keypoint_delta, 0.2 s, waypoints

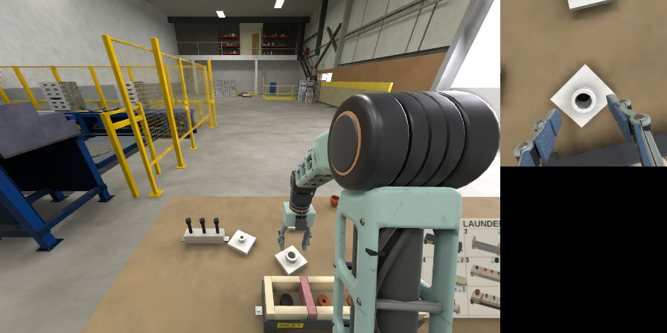R 163 553 423, 1 100 -1, 100 -1 -1, 72. Base. Camera 653, 0 46 89, 100 0 0

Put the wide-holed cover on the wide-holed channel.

R502518498499499502499500502 B500500500
